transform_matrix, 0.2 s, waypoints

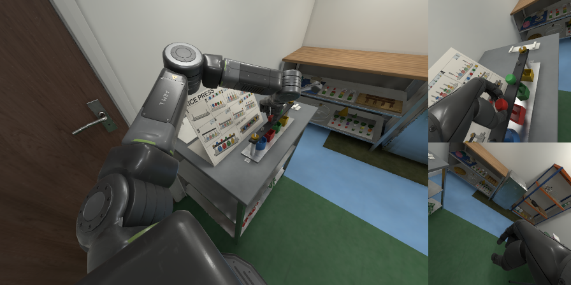R 474 -371 323, 0 0 -100, 100 0 0, 12, tips 14 28 125, 15 66 126, 6 43 74, -10 41 66, -22 39 60. L 610 322 134, 7 -2 -100, -61 -79 -2, 20, tips 15 -30 124, 24 -65 125, 6 -65 124, -10 -43 56, -22 -42 51. Base. Head 50 41. Camera 97 64 521, 42 58 -70, 76 -64 -8
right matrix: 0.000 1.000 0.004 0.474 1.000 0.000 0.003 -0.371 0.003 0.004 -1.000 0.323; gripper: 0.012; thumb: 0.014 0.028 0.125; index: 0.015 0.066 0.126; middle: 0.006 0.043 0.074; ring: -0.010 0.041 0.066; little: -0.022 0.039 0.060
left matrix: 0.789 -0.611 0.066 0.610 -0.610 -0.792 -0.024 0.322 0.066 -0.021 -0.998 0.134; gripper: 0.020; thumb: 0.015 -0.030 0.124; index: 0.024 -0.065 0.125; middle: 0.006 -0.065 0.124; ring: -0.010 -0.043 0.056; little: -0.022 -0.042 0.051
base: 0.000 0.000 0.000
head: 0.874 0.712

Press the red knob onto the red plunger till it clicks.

right matrix: 0.000 1.000 0.005 0.474 1.000 0.000 0.003 -0.371 0.003 0.005 -1.000 0.323; thumb: 0.015 0.028 0.125; little: -0.021 0.039 0.059
left matrix: 0.789 -0.611 0.065 0.610 -0.610 -0.792 -0.024 0.322 0.066 -0.021 -0.998 0.127; gripper: 0.004; thumb: 0.020 -0.061 0.111; index: 0.021 -0.047 0.118; middle: 0.005 -0.051 0.118; ring: -0.010 -0.044 0.055; little: -0.021 -0.042 0.051
head: 0.872 0.712
